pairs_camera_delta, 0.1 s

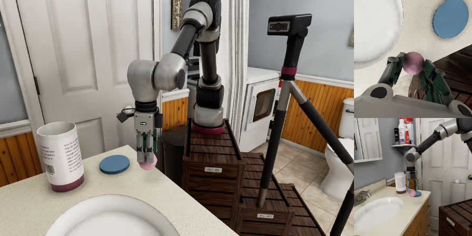R -95 110 670, -3 93 37, 8 -37 93, 47. Camera 477, 3 -93 -38

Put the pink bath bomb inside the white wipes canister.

position x=-34 y=-41 z=-18 rotation rx=+0.2 ry=-0.1 rz=+0.2 grip=-6
